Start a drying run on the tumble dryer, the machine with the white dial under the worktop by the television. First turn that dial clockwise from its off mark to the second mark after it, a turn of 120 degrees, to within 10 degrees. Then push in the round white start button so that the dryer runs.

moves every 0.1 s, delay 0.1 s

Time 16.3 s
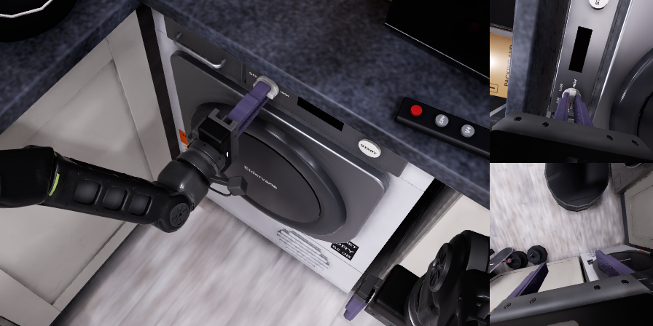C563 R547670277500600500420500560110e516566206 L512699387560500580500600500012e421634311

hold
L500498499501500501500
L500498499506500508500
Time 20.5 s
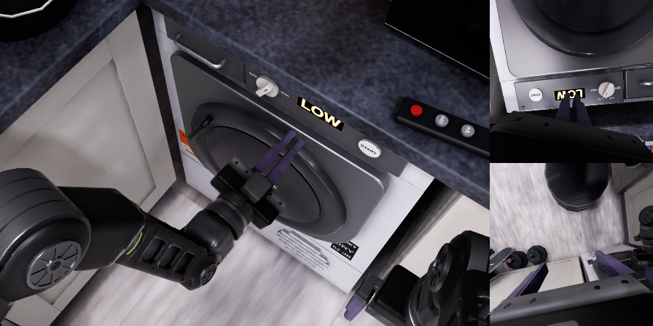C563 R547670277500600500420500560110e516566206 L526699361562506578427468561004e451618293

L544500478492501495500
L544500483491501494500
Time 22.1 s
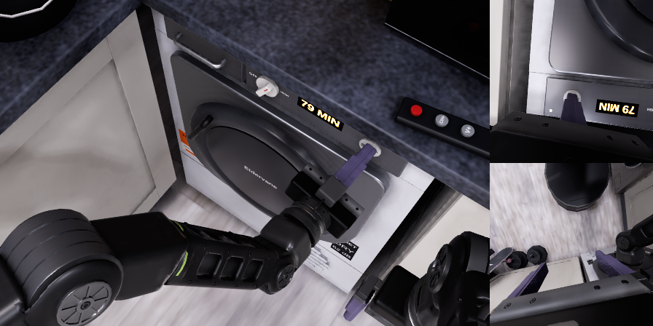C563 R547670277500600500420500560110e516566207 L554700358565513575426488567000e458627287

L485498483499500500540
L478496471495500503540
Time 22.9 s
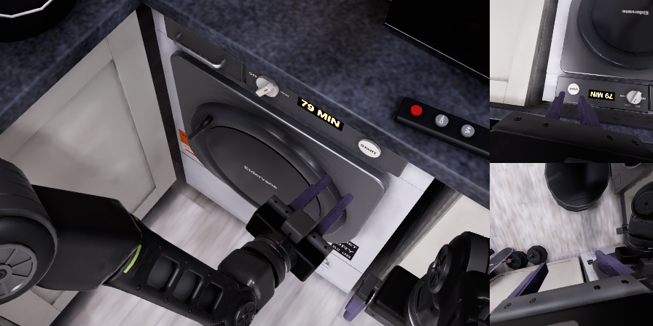C563 R547670277500600500420500560110e516566207 L537692336563533570428490569041e450597286

L498497497501500500540
L499499500500499500540
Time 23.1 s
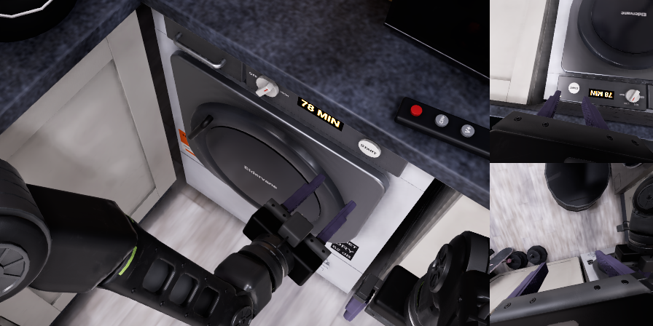C563 R547671277500600500420500560110e516566207 L537692335563533571428490569054e450597286

L499499500500499500540
L499499499500500500540
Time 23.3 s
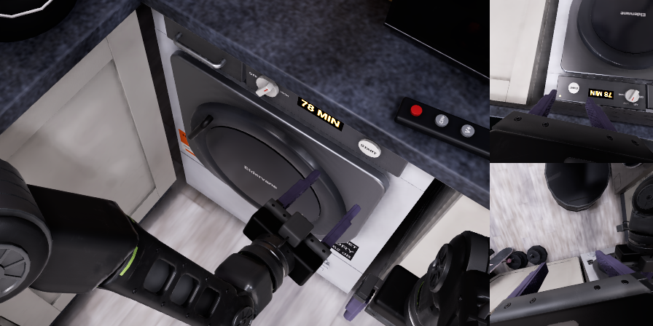C563 R547671277500600500420500559110e516566207 L537692335562533571428490568077e451597286

L499499499500500500533
L499499500
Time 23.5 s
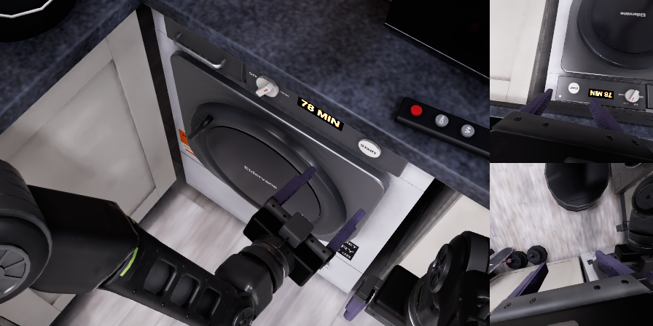C563 R547670277500600500420500560110e516566207 L537692335562533571428490568095e451597286

hold
hold
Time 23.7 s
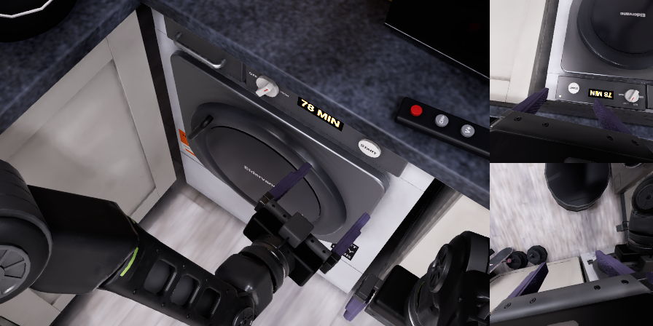C563 R547670277500600500420500560110e516566207 L537692335562533571428490568108e451597286

hold
hold
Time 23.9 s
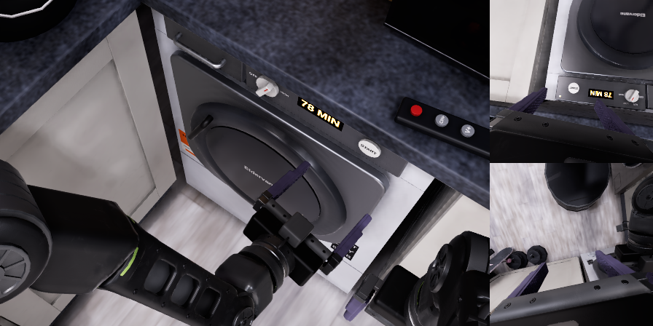C563 R547670277500600500420500560110e516566207 L537692335562533571428490568110e451597286

hold
hold
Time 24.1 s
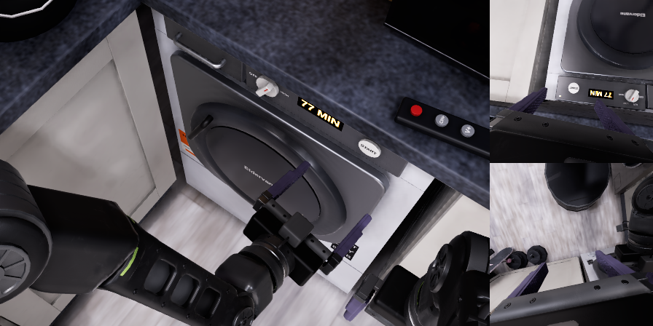C563 R547670277500600500420500560110e516566207 L537692335562533571428490568110e451597286

hold
hold
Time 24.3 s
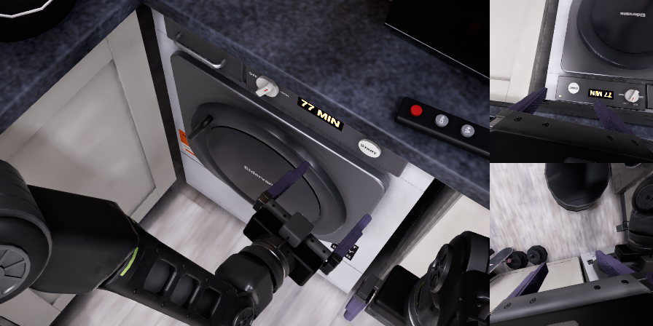C563 R547670277500600500420500560110e516566207 L537692335562533571428490568110e451597286

hold
hold
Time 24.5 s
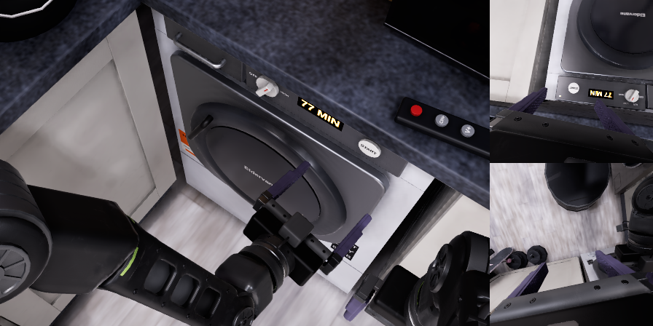C563 R547670277500600500420500560110e516566207 L537692335562533571428490568110e451597286

hold
hold
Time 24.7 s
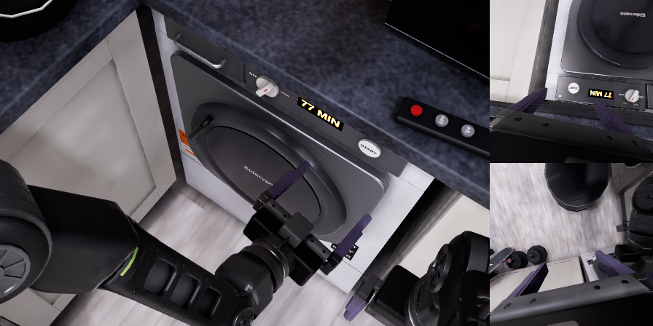C563 R547670277500600500420500560110e516566207 L537692335562533571428490568110e451597286

done
